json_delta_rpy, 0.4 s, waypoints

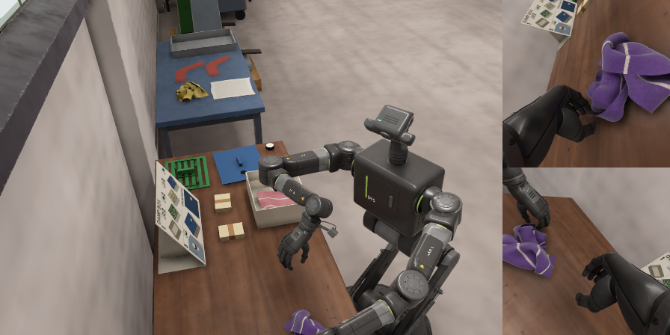R 478 -24 173, 0 0 -100, 99 -12 0, 36, tips 15 22 124, 21 73 125, 4 72 125, -13 73 122, -28 75 109. L 675 191 35, 23 2 -97, -8 100 0, 24, tips 15 -28 124, 21 -66 125, 4 -67 126, -13 -67 122, -27 -69 109. Base. Camera 1168 802 1356, -45 -68 -58, -80 59 -7

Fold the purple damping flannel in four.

{"right": {"position": {"x": 0.0, "y": 0.0, "z": -0.1}, "thumb": {"thumb_x": -0.1, "thumb_y": 0.1, "thumb_z": 0.0}, "index": {"index_x": 0.0, "index_y": -0.1, "index_z": 0.0}, "middle": {"middle_x": 0.0, "middle_y": 0.2, "middle_z": 0.0}, "ring": {"ring_x": 0.1, "ring_y": -0.7, "ring_z": 0.3}, "little": {"little_x": -0.9, "little_y": -0.6, "little_z": 0.6}}, "left": {"position": {"x": -3.7, "y": 2.3, "z": -4.5}, "rotation": {"roll": 0.0, "pitch": 0.0, "yaw": 0.1}, "thumb": {"thumb_x": 0.2, "thumb_y": 0.7, "thumb_z": -0.1}, "index": {"index_x": 0.0, "index_y": -0.1, "index_z": 0.0}, "ring": {"ring_x": 0.0, "ring_y": 0.1, "ring_z": 0.0}, "little": {"little_x": 0.1, "little_y": -0.6, "little_z": 0.0}}, "base": {"forward": 0.0, "left": -0.1, "turn_left": 0.0}}
